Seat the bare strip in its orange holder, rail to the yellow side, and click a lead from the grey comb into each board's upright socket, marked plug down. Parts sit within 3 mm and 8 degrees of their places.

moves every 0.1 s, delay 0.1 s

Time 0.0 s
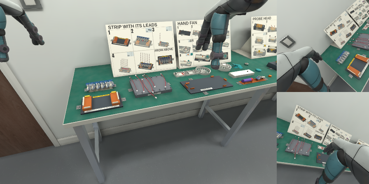C538 R555541352500600500510500599119t521486652i530630654m506630655e647529276 L408539358500600500490500400119t522514652i530370654m506370654e339551267

hold
R500497500e497505504 L500497500
R500490499e494511508 L500490499e504499505
R500482499e491509510 L500482499e506496507
R500476500e489504511 L500477499e507491508
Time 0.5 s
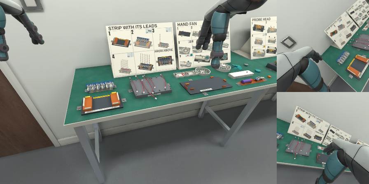C538 R555540353500600500510500599119t521486652i530630654m506630655e645536280 L409538359500600500490500400119t522514652i530370654m506370654e340553270

R500474500e488501511 L500473500e508488510
R500476500501500499500e489498509 L500474500501500500500e507487508
R500481500e492495505 L500480500e505487504
R499482500e492494505 L500482500e504487503
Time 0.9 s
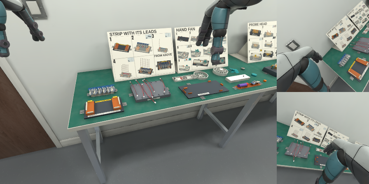C538 R555538355500600501510499599119t521486652i530630654m506630655e642543285 L409536360500600501490501400119t522514652i530370654m506370654e343557275

R499481500e492493505 L500482500e504486504
R500483500e492495505 L500483500e504487504
R500485501499500500500e492497505 L500485501e504488503
R500485501e490498505 L500485501e505488503
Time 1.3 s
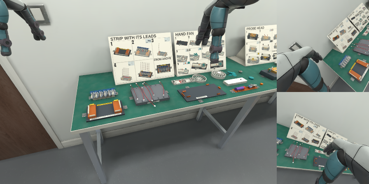C538 R555538357500600500510500599119t521486652i530630654m506630655e638549289 L409536363500600501490501400119t522514652i530370654m506370654e345559278

R500489501e491500503 L500489501499500500500e503488500
Re491507504 L500496501e503494501
hold
R500502501
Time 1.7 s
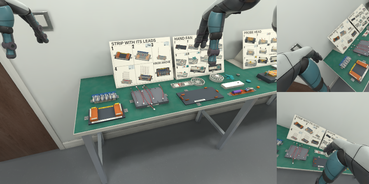C538 R555541358500600500510500599119t521486652i530630654m506630655e635557292 L409540364500600499490499400119t522514652i530370654m506370654e346562280

hold
hold
hold
B500499501
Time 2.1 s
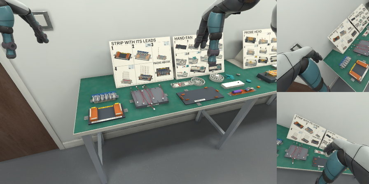C538 R555541358500600500510500599119t521486652i530630654m506630655e635556292 L409539364500600500490500400119t522514652i530370654m506370654e346562280

B501496504
B502493507
B503490510
B503487512
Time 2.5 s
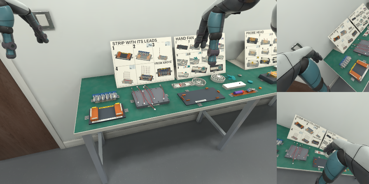C538 R555541358500600500510500599119t521486652i530630654m506630655e635556292 L409539364500600500490500400119t522514652i530370654m506370654e346562280

B504484514
B505481517
B506479520
B507477522
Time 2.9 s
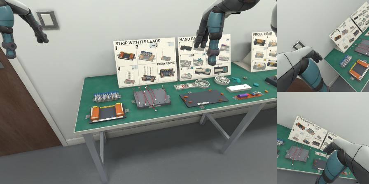C538 R555541358500600500510500599119t521486652i530630654m506630655e635556292 L409539364500600500490500400119t522514652i530370654m506370654e346562280

B507475524
B508472527
B508470529
B509468530
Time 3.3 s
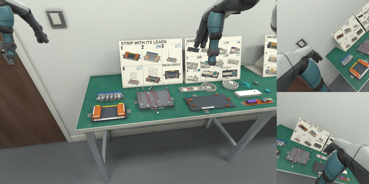C538 R555541358500600500510500599119t521486652i530630654m506630655e635556292 L409539364500600500490500400119t522514652i530370654m506370654e346562280

B510466531
B510465533
B510464535
B511463536
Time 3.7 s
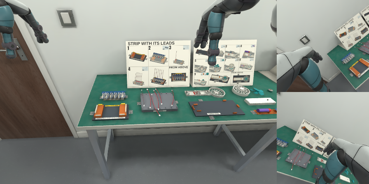C538 R555541358500600500510500599119t521486652i530630654m506630655e634556292 L409539364500600500490500400119t522514652i530370654m506370654e346562280

B512462537
B512461537
B511460538
B511460538
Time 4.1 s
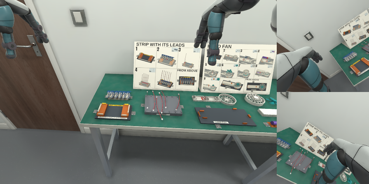C538 R555541358500600500510500599119t521486652i530630654m506630655e635556292 L409539364500600500490500400119t522514652i530370654m506370654e346562280

B512460538
B512460538
B512460538
B511461537
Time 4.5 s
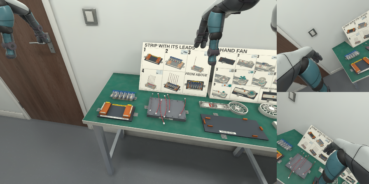C538 R555541358500600500510500599119t521486652i530630654m506630655e635556292 L409539364500600500490500400119t522514652i530370654m506370654e346562280

B511461537
B511462536
B511464535
B510466533
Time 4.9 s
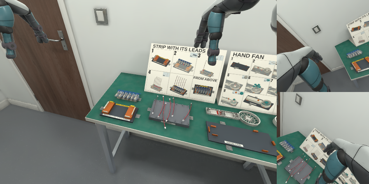C538 R555541358500600500510500599119t521486652i530630654m506630655e634556290 L409539364500600500490500400119t522514652i530370654m506370654e345562282

B509467531
B509468530
B508470528
B508472527
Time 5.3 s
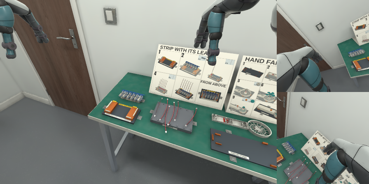C538 R555541358500600500510500599119t521486652i530630654m506630655e634556292 L409539364500600500490500400119t522514652i530370654m506370654e346562280

B507474524
B506477522
B506480519
B505482517
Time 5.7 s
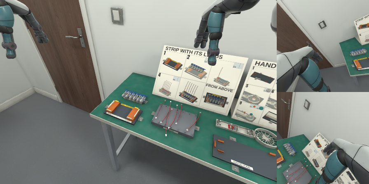C538 R555541358500600500510500599119t521486652i530630654m506630655e634556292 L409539364500600500490500400119t522514652i530370654m506370654e346562280

B504484515
B503487512
B503490509
B502493507
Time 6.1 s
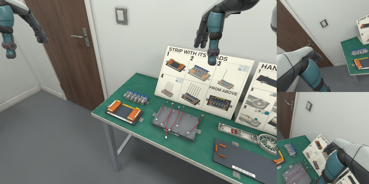C538 R555541358500600500510500599119t521486652i530630654m506630655e634556291 L409539364500600500490500400119t522514652i530370654m506370654e346562280

hold
hold
hold
hold
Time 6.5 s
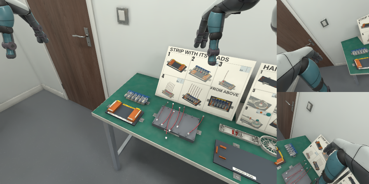C538 R555541358500600500510500599119t521486652i530630654m506630655e635556292 L409539364500600500490500400119t522514652i530370654m506370654e346562280

hold
hold
R505504501t500502501i500498501m500497500e509495492 L508507504500501500500t500498501i500502501m500503500e499497499
R511509503499499501500t500506501i500494501m500494500e519491482 L517515508500502500500t500494501i500506501m500506500e499496500
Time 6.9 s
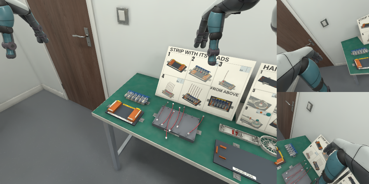C538 R556541358500600500510500599119t521486652i530630654m506630655e635556292 L409539364500600500490500400119t522514652i530370654m506370654e346562280

R519513504499497502500t500509501i500491501m500491500e527489473 L528524512500503500500t500491501i500509501m500509500e504503505
R524517506499496503500t500510501i500490500m500490500e527496470 L536530515501504500500t500490501i500510500m500510500
R526520506499496504500t500510500i500490500m500489500e523506471 L540534517501506500500t500490500i500510500m500511500
R526521507498496504500t500511500i500490500m500489500e519512474 L539534518501507500500t500489500i500510500m500511500
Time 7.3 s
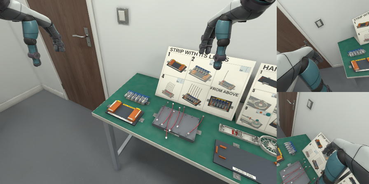C538 R565548361497600498505502600098t522499653i530616655m506618654e646554280 L424552371500600500484500401098t522501653i530384655m506382654e350565285

R526520507498495504500t500511500i500490500m500489500 L538533518501506499500t500493501i500504501m500503500
R525520506498495504500t500511500i500490500m500489500 L538533517501506499500t499500500i500499500m500501500
R525519506498495504500t500511500i500489500m500489500 L539533517501507500500t500499500i500501500m500502500
R526519507497495504500t500510500i500489500m500489500 L539534517501508500500t500492500i500504500m500504500
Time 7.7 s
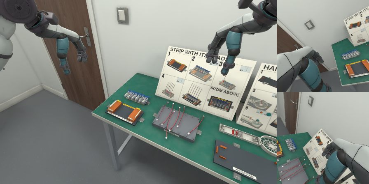C538 R576556363492600494498506600071t522512653i530603655m506604654e652558270 L441566378500600501474501403088t521496654i530387655m506387654e359574292

R526520507497495505500t500510500i500489500m500489500 L539534518501508500500t501479499i500513500m500507499
R526520507497495504500t500509500i500489500m500489500e508513482 L538534518501507500500t500501500i500500499m500501500
R525519506498495504500t500509500i500489500m500489500e505513486 L538534517501507499500t500506499i500498499
R525520506497495504500t500509500i500489500m500489500 L538534517501507499500t499511500e528525513
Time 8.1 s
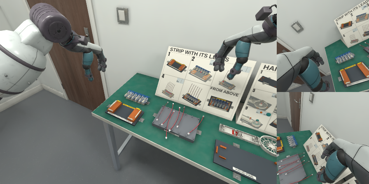C538 R586565366486598489489510599046t522524653i530589655m506590655e655564264 L457581386500600501463501407078t522490654i530392654m506391654e369582299

R525520506497496503500t500510500i500489500m500489500 L538534517501506499500e530525513
R525520507497496503500t500510500i500494500m500489500 L539533517501506500500
R525519507497496503500t500511500i500494500m500495500 L538533517501506500500
R525519507498496503500t500500499i500498500m500499500 L538533518501505499500
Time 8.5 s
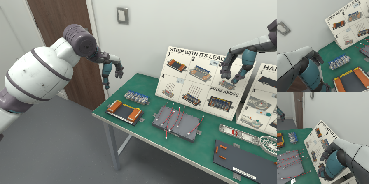C538 R597574368483597483482514597022t522536654i530579655m506577655e656566260 L474596393501600501455501411083t521494653i530391654m506390654e381591305

R525519507498498503500t500507498i500491498m500497499 L538534518501503499500
R525520506497499503500t500501500i500497500m500498500 L537533517
R522517505t500503501i500499500 L533528515501501500500
R517514504499500501500t500502501 L527523512
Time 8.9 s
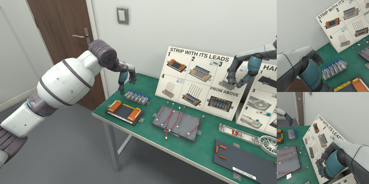C538 R607582371479596479479517596016t522539653i530574655m506576655e657569257 L489609400501600501452502412083t521494654i530391654m506390654e394598309

R512510503499500501500t500507498i500496498m500497499 L519517508
R508506502t500501500i500501500m500499500 L512512506
R503503501i500501500 L506506503
R501501500m500501500
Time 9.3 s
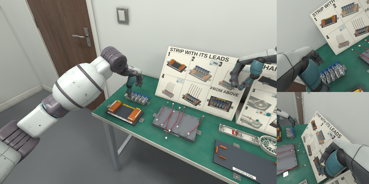C538 R611585372478595478479517596013t521541653i530574654m506574654e657570257 L496615403501600502452502412083t521494654i530391654m506390654e399600311

Rm500501500
hold
L500501501
L502505503
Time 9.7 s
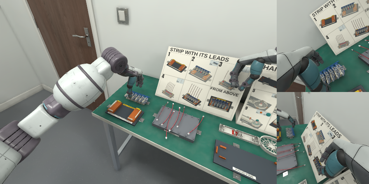C538 R611585372478595478479517596015t521540653i530575654m506575654e657570257 L496615403501600502452502412083t521494654i530391654m506390654e399600311

L504511504501501500500
L506519505
L506524505500501500500
L504522504
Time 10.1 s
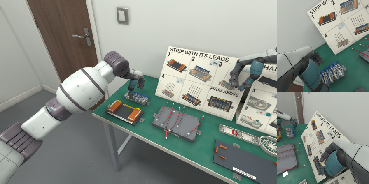C538 R611585372478595478479517596015t521540653i530575654m506575654e657570257 L498622405501600502451503413083t521494654i530391654m506390654e401603310

L501517502e499504497
L500512500
L500508500
L500504500
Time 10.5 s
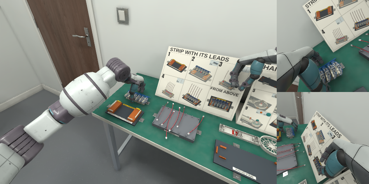C538 R611585372478595478479517596015t521540653i530575654m506575654e657570257 L498628405501600503450503413083t521494654i530391654m506390654e401605309

hold
L500500500
hold
Lt500499500i500503500m500502500
Lt500496500i500506500m500505500
Lt500492500i500509500m500509500
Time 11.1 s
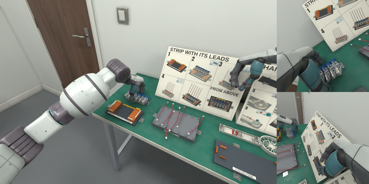C538 R611585372478595478479517596015t521540653i530575654m506575654e657570256 L498628405501600503450503413081t521494653i530392654m506391654e401605309

Lt500490500i500511500m500510500
Lt500490500i500506500m500511500
Lt500491500i500505500m500505500
Lt500502500i500501500m500499500
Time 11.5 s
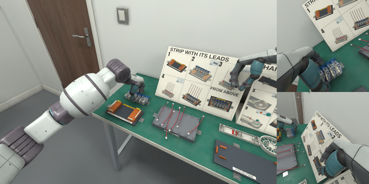C538 R611585372478595478479517596015t521540653i530575654m506575654e657570256 L498628405501600503450503413063t521485654i530401654m506402655e401605309

Lt500498499i500503500m500500499
Lt500496499i500504500m500502499
L500499500
L500497500t500494500i500505500m500503500
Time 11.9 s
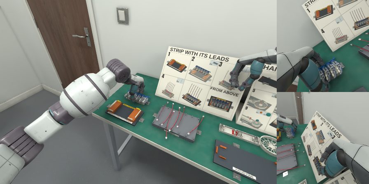C538 R611585372478595478479517596015t521540653i530575654m506575654e657570256 L498628405501600503450503413063t521485653i530402655m506402654e401605309

L500493500
L499490499
L497487496
L494486490
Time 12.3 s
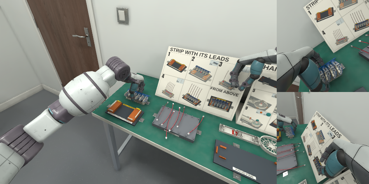C538 R611585372478595478479517596015t521540653i530575654m506575654e657570256 L498624404501600503450503413062t521486653i530403655m506403654e401603309

L489490480
L484496471
L481499467
L480500466
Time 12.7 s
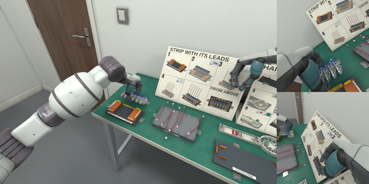C538 R611585372478595478479517596015t521540653i530575654m506575654e657570256 L492621394501600503451504413062t521486653i530403655m506403654e392605303

L481501466e471500480
L482501467
L485502473
L488505480
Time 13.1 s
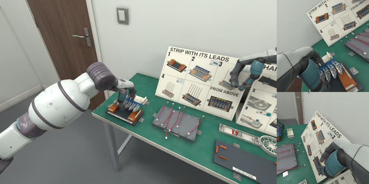C538 R611585372478595478479517596015t521540653i530575654m506575654e657570257 L484622380501600504451504413062t521486653i530403655m506403654e380605295

L493507488
L497508495
L500506499
hold
